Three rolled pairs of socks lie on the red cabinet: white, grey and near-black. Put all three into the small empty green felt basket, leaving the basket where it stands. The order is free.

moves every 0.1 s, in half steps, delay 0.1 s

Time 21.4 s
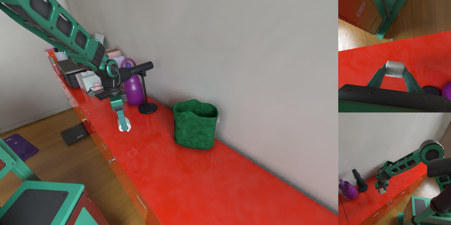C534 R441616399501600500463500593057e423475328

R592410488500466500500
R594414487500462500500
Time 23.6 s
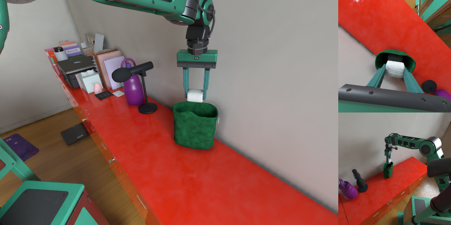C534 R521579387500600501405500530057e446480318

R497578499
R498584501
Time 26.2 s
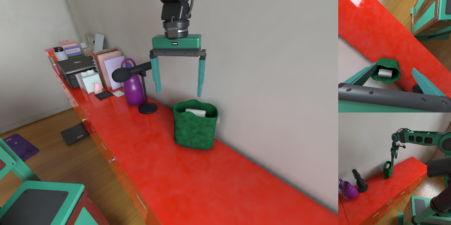C534 R504562370501600501405500530128e429461302

hold
hold
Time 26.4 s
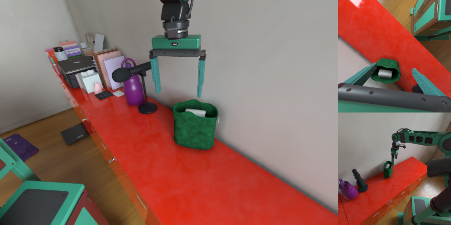C534 R503562370500600500405500530128e428461302

hold
hold
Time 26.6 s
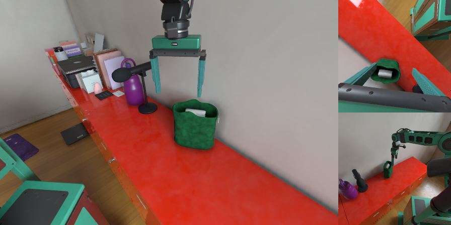C534 R503562370500600500405500530128e428461302

hold
hold
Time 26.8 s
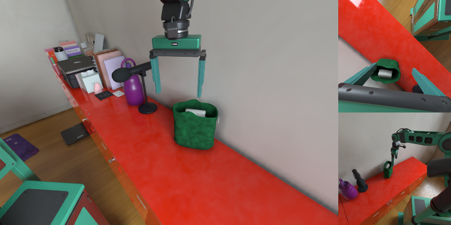C534 R503562370500600500405500530128e429461302

hold
hold
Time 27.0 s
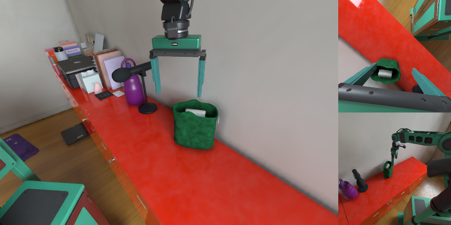C534 R503562370500600500405500530128e428461302

done
